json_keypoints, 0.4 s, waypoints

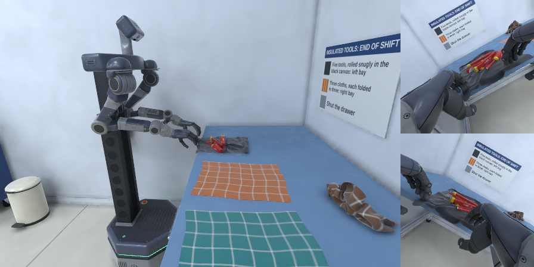R 374 -35 840, 43 24 -87, 89 6 45, 46, tips 15 16 124, 21 77 125, 4 77 125, -13 78 122, -28 80 109. L 370 117 840, 43 -23 -87, -89 4 -45, 46, tips 15 -16 124, 21 -77 126, 4 -78 125, -13 -78 122, -27 -80 109. Base. Camera 587 -1226 1282, -12 95 -30, 99 12 -4
{"right": {"points": [322.4, -64.1, 944.9, 344.5, -37.3, 825.4, 403.1, -33.6, 855.2], "thumb": [14.5, 16.4, 124.4], "index": [21.2, 77.2, 125.2], "middle": [4.0, 77.4, 125.2], "ring": [-12.6, 77.7, 121.6], "little": [-27.5, 79.7, 109.4]}, "left": {"points": [318.1, 145.0, 944.6, 340.3, 118.0, 825.1, 399.2, 115.7, 854.8], "thumb": [14.6, -16.5, 124.4], "index": [21.0, -77.4, 125.5], "middle": [3.6, -77.6, 125.3], "ring": [-13.0, -78.2, 121.5], "little": [-27.2, -80.1, 108.8]}, "base": [0.0, 0.0, 0.000]}

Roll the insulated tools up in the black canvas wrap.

{"right": {"points": [323.8, -64.0, 947.8, 343.3, -38.2, 827.2, 404.9, -34.3, 857.6], "thumb": [14.5, 14.4, 124.3], "index": [21.2, 79.2, 125.2], "middle": [4.0, 79.4, 125.2], "ring": [-12.6, 79.7, 121.6], "little": [-27.5, 81.7, 109.4]}, "left": {"points": [320.2, 144.5, 946.8, 339.7, 117.3, 826.5, 401.4, 115.0, 856.7], "thumb": [14.6, -14.5, 124.4], "index": [21.0, -78.9, 125.5], "middle": [3.6, -79.1, 125.3], "ring": [-13.0, -78.4, 121.6], "little": [-27.2, -81.6, 108.8]}, "base": [0.1, 0.0, 0.000]}
